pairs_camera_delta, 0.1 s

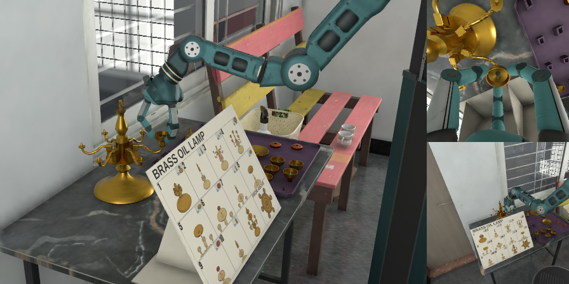R -133 -21 1432, -7 92 39, 99 3 11, 36, tips 0 -26 151, 23 13 152, -23 13 152. Base. Camera 718, 3 -92 -40

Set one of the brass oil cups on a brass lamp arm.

position x=-1 y=+1 z=+0 rotation rx=+0.0 ry=+0.0 rz=+0.0 grip=-15 thumb thumb_x=+0 thumb_y=+6 thumb_z=-2 index index_x=-5 index_y=-6 index_z=-3 middle middle_x=+5 middle_y=-5 middle_z=-2 | base forward=+0 left=+0 turn_left=+0.0
